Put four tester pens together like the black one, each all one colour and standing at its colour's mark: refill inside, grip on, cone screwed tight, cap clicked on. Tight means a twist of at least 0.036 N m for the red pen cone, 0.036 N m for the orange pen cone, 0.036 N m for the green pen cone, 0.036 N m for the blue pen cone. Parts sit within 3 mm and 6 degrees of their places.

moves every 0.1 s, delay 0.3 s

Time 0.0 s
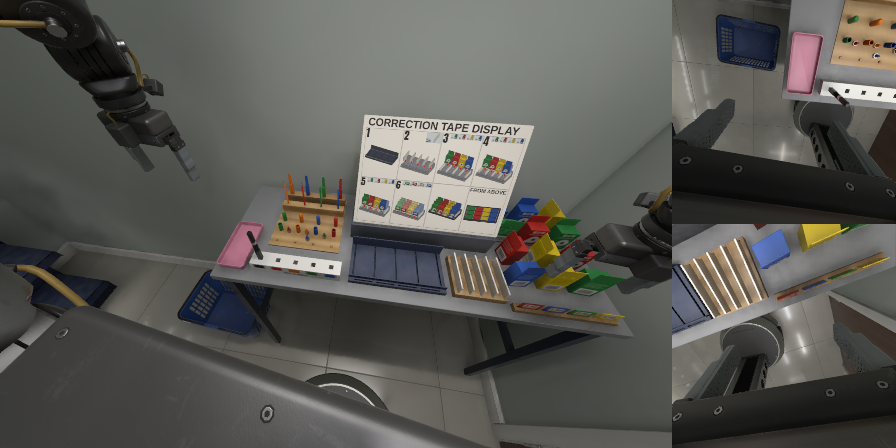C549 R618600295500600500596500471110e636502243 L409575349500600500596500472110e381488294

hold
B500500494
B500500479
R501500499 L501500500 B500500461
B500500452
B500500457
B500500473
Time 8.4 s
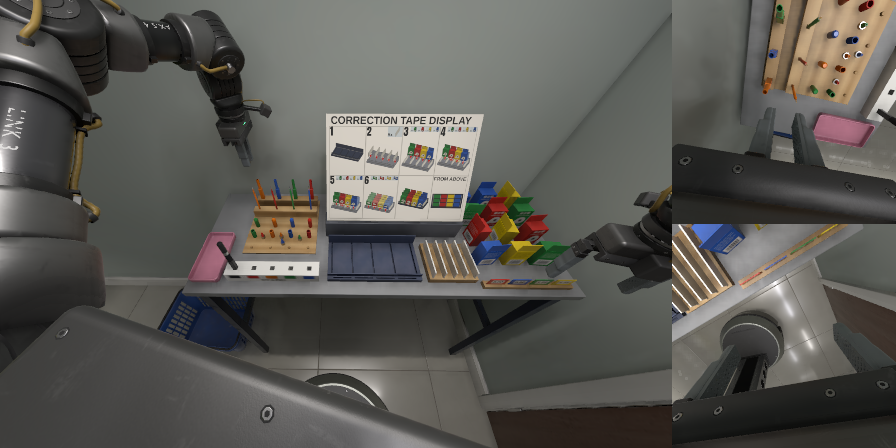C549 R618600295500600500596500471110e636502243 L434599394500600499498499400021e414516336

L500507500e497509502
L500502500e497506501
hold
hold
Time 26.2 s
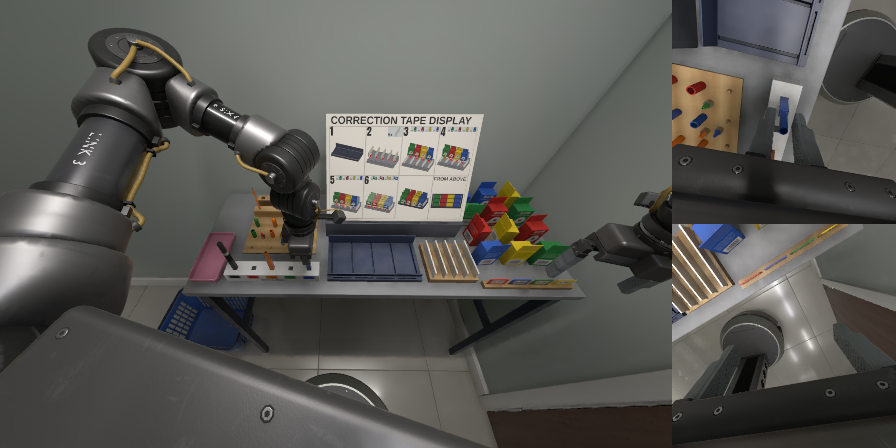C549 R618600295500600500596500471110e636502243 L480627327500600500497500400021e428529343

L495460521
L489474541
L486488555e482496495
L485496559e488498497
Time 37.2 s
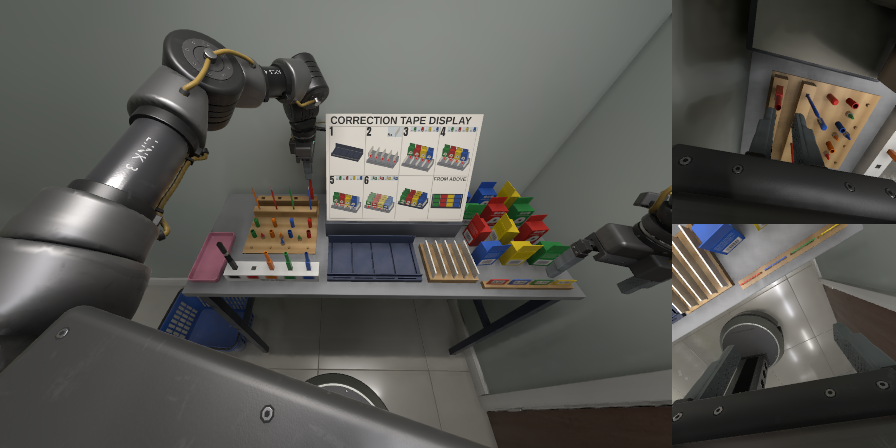C549 R618600295500600500596500471110e636502242 L477614398501600499498499400021e449531342

hold
hold
hold
hold
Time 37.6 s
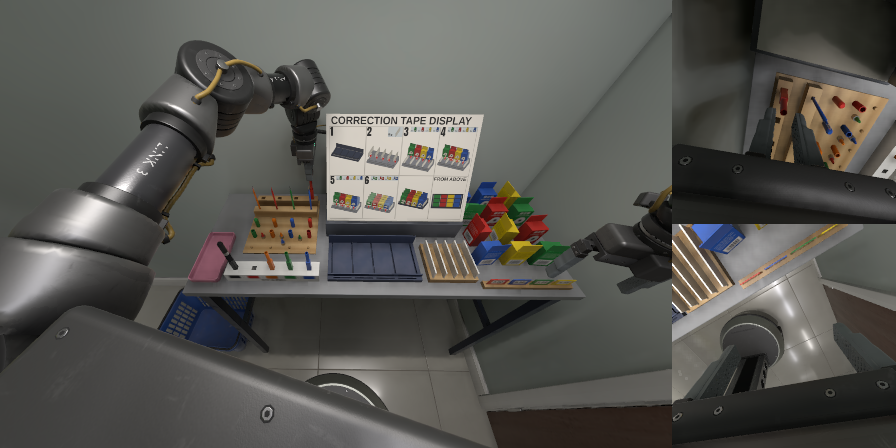C549 R618600295500600500596500471110e636502243 L478617399500600500498500400021e451533343

L500506500
L500513500
L500520500
L500521501
L499517500
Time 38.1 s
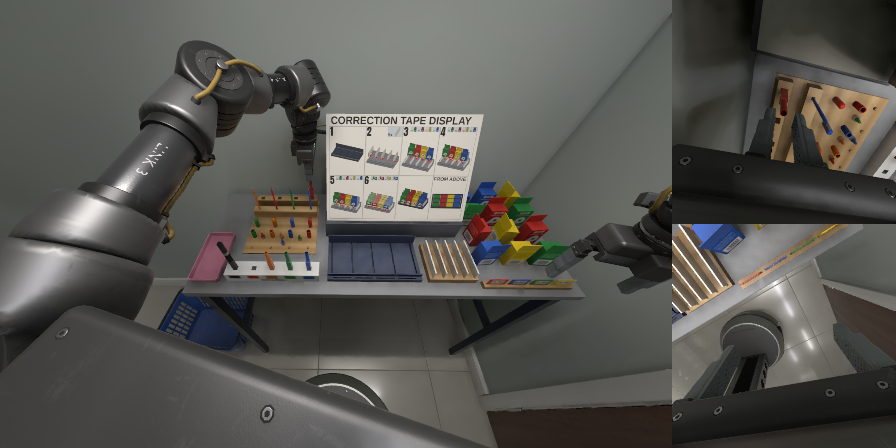C549 R618600295500600500596500471110e636502243 L478617399500600500498500400021e451533343

L500510500
hold
hold
L500500500
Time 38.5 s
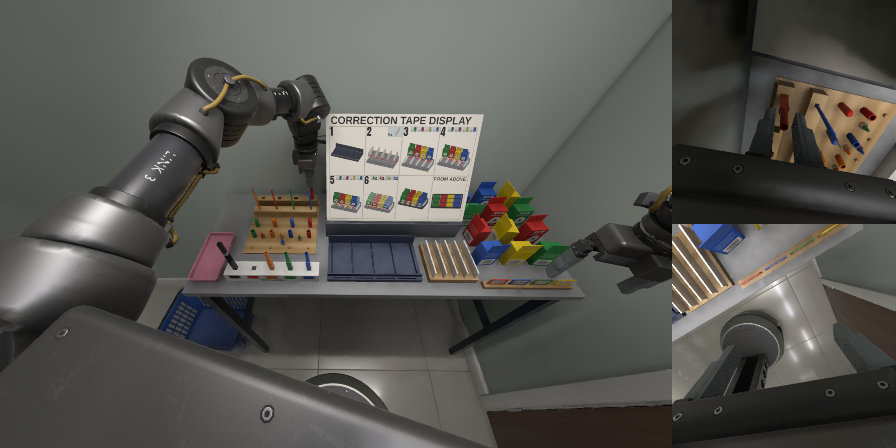C549 R618600295500600500596500471110e636502242 L478625399500600500498500400021e451538344

L500500500500500500479
hold
hold
hold
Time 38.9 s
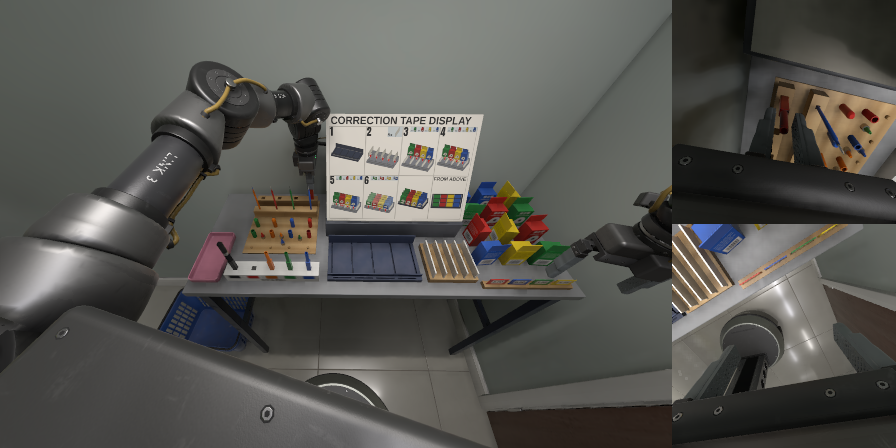C549 R618600295500600500596500471110e636502243 L478626399500600500498500400021e451539344

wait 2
L499491500
L499481499
L500463499
L498455496
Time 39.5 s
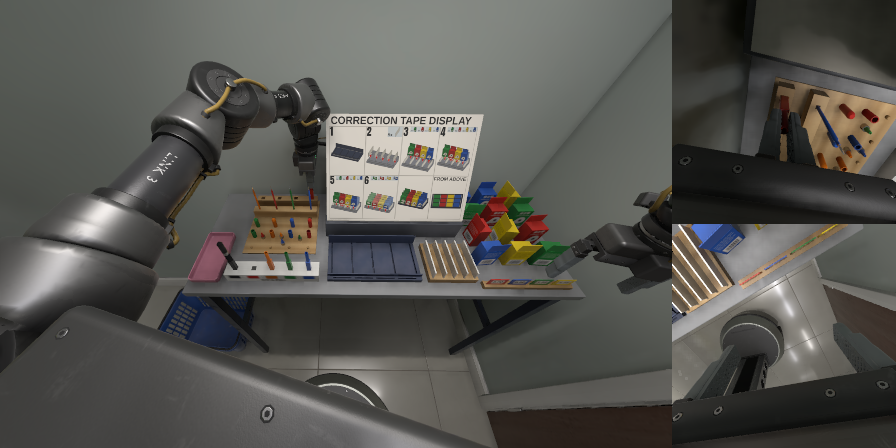C549 R618600295500600500596500471110e636502243 L478626399500600500498500400009e451539344

L490465480
L481487462e441482499
L474499450e427489497
L471502447e433491492
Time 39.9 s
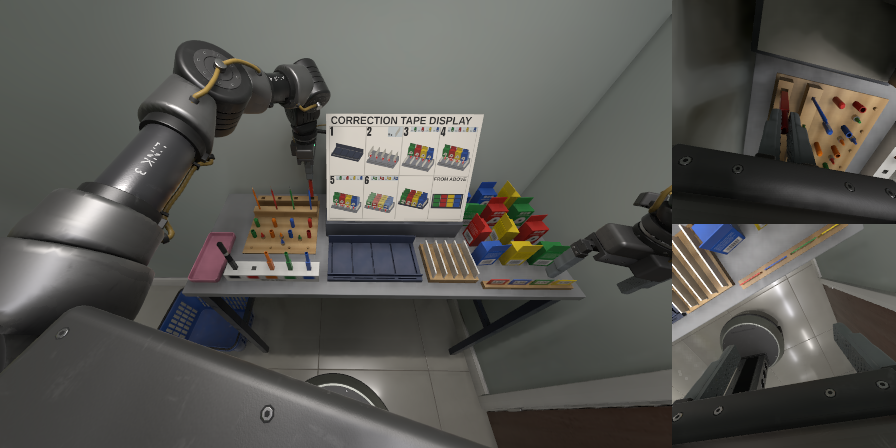C549 R618600295500600500596500471110e636502242 L478614399500600500498500400009e450531343

L471502444e440490488
L472503442
L473502443
L472504443
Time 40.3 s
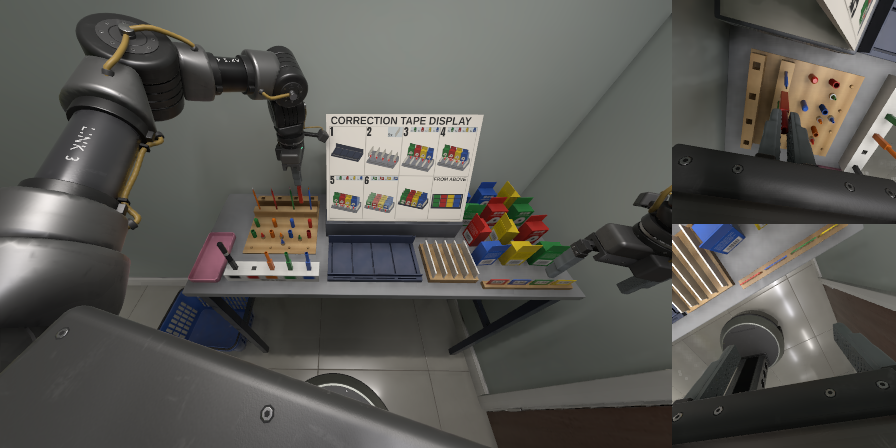C549 R618600295500600500596500471110e637502242 L469611382500600501498501400009e425525341

L472504445e460501484
L471505445e465493481
L472505444e468492480
L473506444e469498481
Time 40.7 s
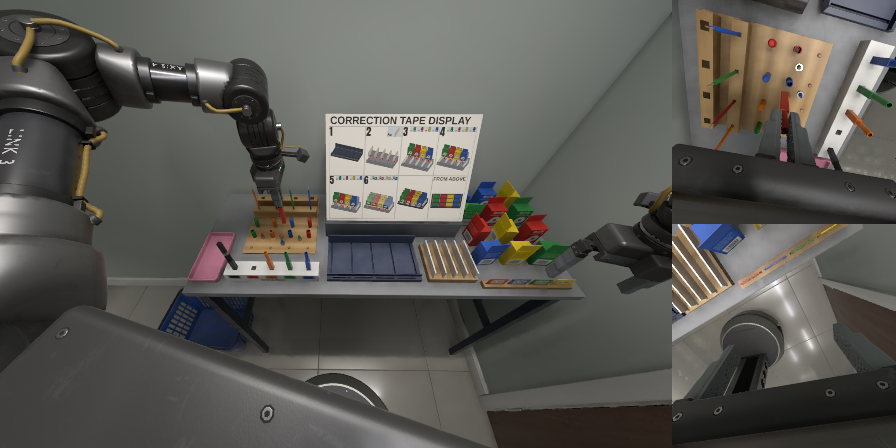C549 R618600295500600500596500471110e636502243 L457611360500600501498501400009e404524336

L477507451e474504485
L481507463
L488506477
L494505489
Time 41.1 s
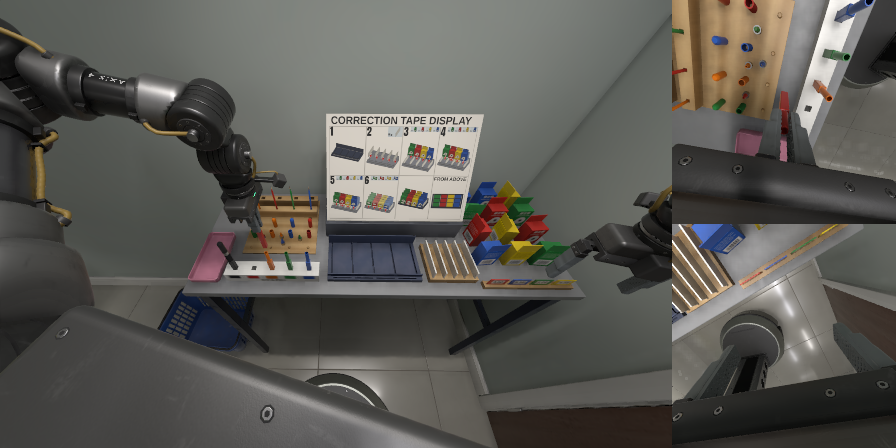C549 R618600295500600500596500471110e636502243 L446613339500600501498501400009e390522328

L498503496
hold
L500500499
hold
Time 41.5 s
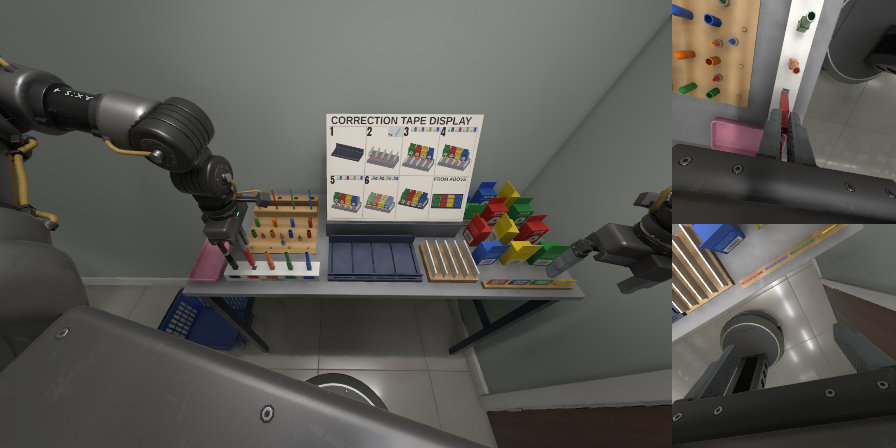C549 R618600295500600500596500471110e637502243 L441616328501600500498500400009e384524325

hold
hold
hold
L500502500
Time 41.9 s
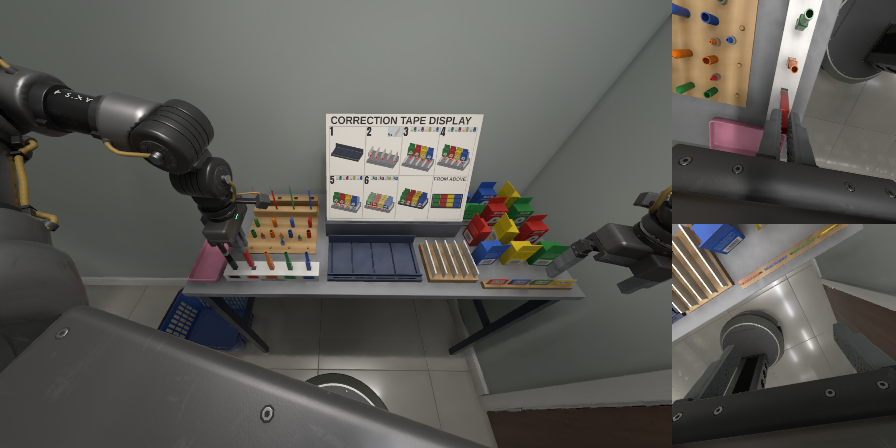C549 R618600295500600500596500471110e636502243 L440616328500600500498500400009e384524325

L500504500
L500506500
L500506500500501500500
L500506500
L500506500
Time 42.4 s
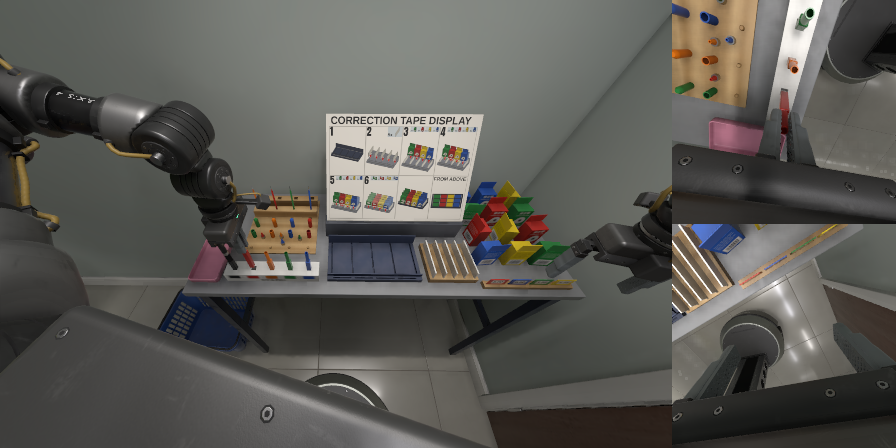C549 R618600295500600500596500471110e636502243 L441617328500600500498500400008e384525326

L500506500
L500506500
L500506500
L500506500
